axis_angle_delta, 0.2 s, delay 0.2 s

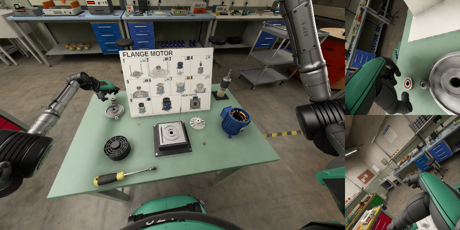R 570 -116 519, 9 99 -8, 99 -8 11, 96, tips 15 -12 123, 21 106 124, 4 106 125, -13 107 122, -28 104 102. L 726 259 26, 21 21 -95, -71 71 0, 24, tips 16 -19 107, 16 -74 107, 6 -44 74, -10 -40 66, -22 -39 60. Base. Head -9 42. Camera 134 -14 495, 64 -12 -76, -16 -99 2

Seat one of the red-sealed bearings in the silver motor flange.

right position: 0.0 0.0 0.0
left position: 0.2 -0.1 -0.8; rotation: -0.63 -0.41 0.66 0.2; gripper: 2.5; thumb: 0.1 0.0 0.0; index: 0.0 -0.1 0.0; middle: -0.1 0.0 0.0; ring: 0.0 0.0 0.1; little: 0.1 0.0 0.1
base: 0.0 0.0 0.0
